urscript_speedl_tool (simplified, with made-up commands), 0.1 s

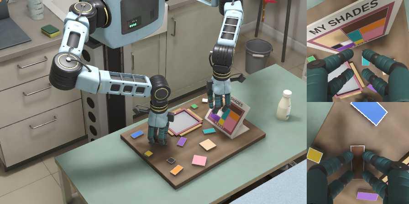R 23 1112 1248, 0 100 0, 26 0 97, 13, tips 19 -14 131, 19 15 131, -19 15 131, -19 -14 131. L 237 1037 1335, 0 100 0, 24 0 -97, 12, tips 19 14 131, 19 -14 131, -19 -14 131, -19 15 131. Base. Camera 1154, 0 61 80, 100 0 0

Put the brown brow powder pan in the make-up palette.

right: speedl(in_tool([0.000, 0.000, 0.000, 0.00, 0.00, 0.00]), a=5)
right: rq_move(233)
right: set_thumb([0.000, 0.048, -0.003])
right: set_index([0.000, 0.000, 0.000])
right: set_middle([0.000, 0.000, 0.000])
right: set_ring([0.000, 0.048, -0.003])
left: speedl(in_tool([0.000, 0.000, 0.000, 0.00, 0.00, 0.00]), a=5)
left: rq_move(226)
left: set_thumb([0.000, 0.000, 0.000])
left: set_index([0.000, 0.000, 0.000])
left: set_middle([0.000, 0.000, 0.000])
left: set_ring([0.000, 0.000, 0.000])
set_base([0.000, 0.000, 0.00])
